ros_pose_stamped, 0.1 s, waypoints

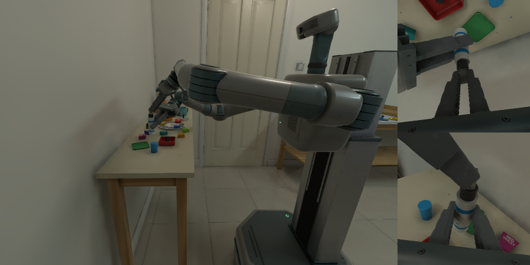R 774 -153 106, 59 63 -51, 73 -68 0, 31. L 758 -151 196, 63 -22 -75, 30 95 -3, 14. Base. Camera 522 755 377, 0 -95 -32, -100 0 2
right_pose: {position: {x: 0.7740, y: -0.1532, z: 0.1064}, orientation: {x: -0.797, y: -0.345, z: -0.454, w: 0.198}}
right_gripper: {position: 0.0307}
left_pose: {position: {x: 0.7577, y: -0.1512, z: 0.1962}, orientation: {x: 0.136, y: 0.924, z: -0.069, w: 0.350}}
left_gripper: {position: 0.0138}
base: {forward: 0.0000, left: 0.0000, turn_left: 0.000}

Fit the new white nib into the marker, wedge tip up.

right_pose: {position: {x: 0.7743, y: -0.1534, z: 0.1067}, orientation: {x: -0.799, y: -0.343, z: -0.455, w: 0.194}}
right_gripper: {position: 0.0000}
left_pose: {position: {x: 0.7577, y: -0.1512, z: 0.1862}, orientation: {x: 0.141, y: 0.923, z: -0.056, w: 0.353}}
left_gripper: {position: 0.0000}
base: {forward: -0.0005, left: 0.0002, turn_left: 0.000}
